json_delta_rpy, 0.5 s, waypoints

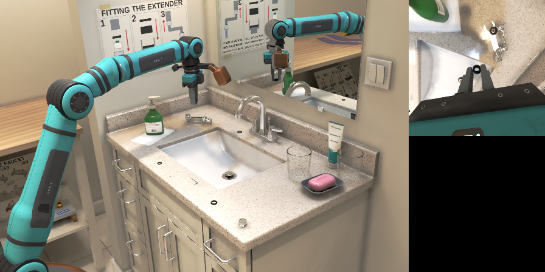R 520 701 134, 1 -1 -100, 17 98 -1, 18. Base. Camera 927 -971 733, -20 89 -41, 98 19 -6

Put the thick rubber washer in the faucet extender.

{"arm": {"position": {"x": -41.9, "y": 68.6, "z": -30.6}, "rotation": {"roll": 0.2, "pitch": 0.4, "yaw": 2.2}, "grip": 0.15}}
